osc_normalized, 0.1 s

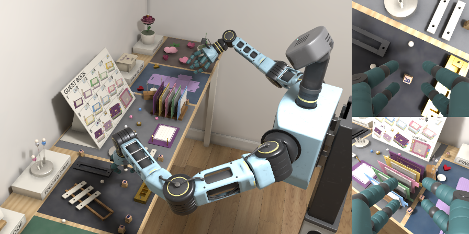R 645 -415 211, 57 57 -59, 71 -71 0, 33, tips 19 -24 131, 19 24 131, -19 24 131, -19 -24 131. L 600 218 93, 23 -32 -92, -80 -60 0, 32, tips 19 24 131, 19 -24 131, -19 -24 131, -19 24 131. Base. Camera -61 1120 1147, 37 -72 -59, -88 -48 4

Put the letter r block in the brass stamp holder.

[0.000, 0.000, 0.000, 0.000, 0.000, 0.000, 0.42, 0.000, 0.000, 0.000, 0.000, 0.000, 0.000, 0.000, 0.000, 0.000, 0.000, 0.000, 0.000, 0.003, 0.002, -0.036, 0.015, 0.004, -0.100, 0.42, 0.000, 0.000, 0.000, 0.000, 0.000, 0.000, 0.000, 0.000, 0.000, 0.000, 0.000, 0.000, 0.000, 0.000, 0.000]
